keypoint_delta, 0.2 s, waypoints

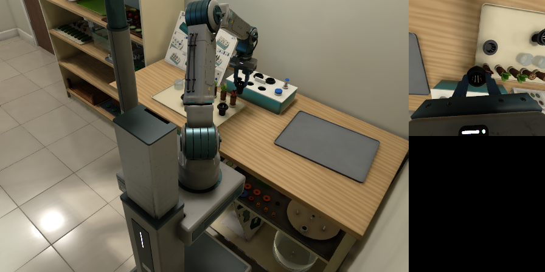R 191 739 1227, 0 100 -1, -88 0 47, 39. Base. Camera 906, 2 66 75, 100 -4 0

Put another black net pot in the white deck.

R544502533495500504504500499 B500500500
